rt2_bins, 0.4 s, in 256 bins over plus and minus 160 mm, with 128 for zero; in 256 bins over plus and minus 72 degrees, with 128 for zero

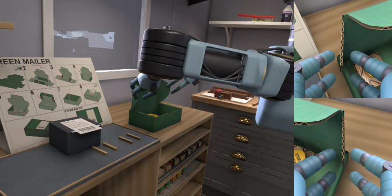R 538 -130 1035, 69 26 -67, 35 -94 0, 19, tips 19 -17 131, 19 18 131, -19 17 131, -19 -18 131. L 550 109 1036, 66 -34 -67, -46 -89 0, 20, tips 19 17 131, 19 -19 131, -19 -18 131, -19 18 131. Base. Camera 6 844 1226, 55 -80 -22, -81 -58 8

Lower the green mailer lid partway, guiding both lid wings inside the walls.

0 128 128 128 128 128 128 246 128 134 128 128 123 128 128 122 128 128 133 128 128 128 128 128 128 128 240 128 123 128 128 132 128 128 133 128 128 123 128 128 128 128
